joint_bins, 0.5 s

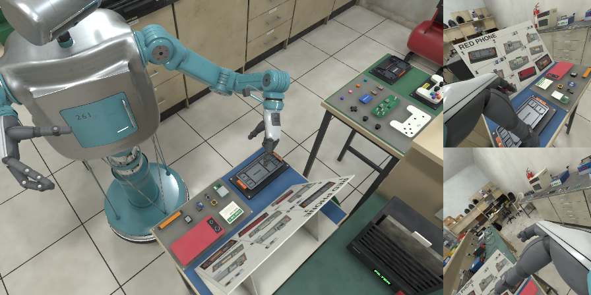R joints 84 35 -40 141 45 -98 148, 449 -67 428, 47 85 -23, 84 -51 -19, 96, tips 15 -12 123, 21 106 124, 4 106 125. L joints 8 42 35 108 73 -92 1, 418 432 118, 1 -42 -91, -100 5 -4, 72, tips 15 12 123, 15 -105 124, 6 -43 74. Torso joints 310. Base. Camera 907 107 930, -54 22 -81, 40 91 -2

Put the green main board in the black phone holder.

128 128 128 128 128 128 128 255 128 128 128 128 128 128 128 128 128 127 125 117 136 126 137 103 140 128 119 129 128 142 126 128 128 128 128 128 128 128
